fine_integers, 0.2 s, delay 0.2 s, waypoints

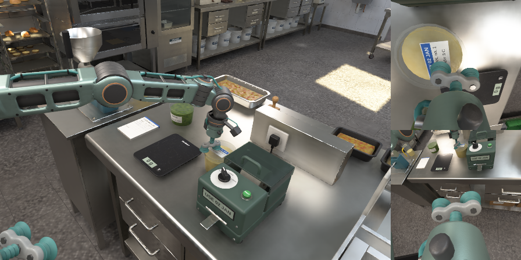R 406 -25 343, 32 79 -51, 91 -41 -6, 40. L 670 507 98, -11 -6 -99, -89 -44 13, 40. Camera 615 -240 685, 0 83 -56, 100 3 4
40562,-2468,34308,-19704,-12305,-10677,4000,66979,50742,9780,25780,-15953,-1036,4000

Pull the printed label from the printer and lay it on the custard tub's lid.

40497,-2491,34349,-19699,-12306,-10688,4000,65394,49934,13712,27282,-16859,844,4000
